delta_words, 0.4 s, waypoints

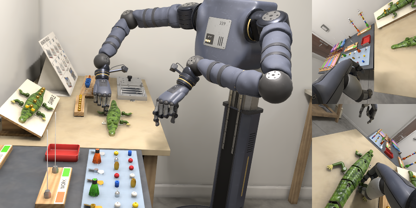R -177 505 1487, 1 100 0, 22 -1 -98, 4, tips 16 32 125, 16 57 126, 7 45 63, -10 43 56, -22 42 51. L 70 424 1189, 0 100 0, 81 0 59, 34, tips 15 -13 124, 15 -80 125, 6 -43 74, -10 -41 66, -21 -39 60. Base. Camera 527, 3 29 96, 100 -9 0

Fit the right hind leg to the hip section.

R right 0 open 4t500497500i499503500m500500500r500500500l500500500 L right 0t500500500i500500500m500499499r500500499l500500500
